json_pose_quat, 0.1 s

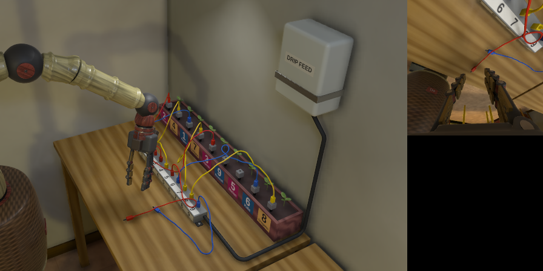R 531 -5 129, -22 -29 -93, 76 -65 3, 51. Base. Camera 344 -1210 1141, 28 78 -56, 95 -31 3
{"arm": {"position": [0.531, -0.005, 0.129], "rotation": [0.088, 0.895, 0.406, -0.161], "gripper": 0.051}, "base": [0.000, 0.000, 0.000]}

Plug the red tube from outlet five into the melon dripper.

{"arm": {"position": [0.523, -0.019, 0.124], "rotation": [0.054, 0.955, 0.266, -0.118]}}
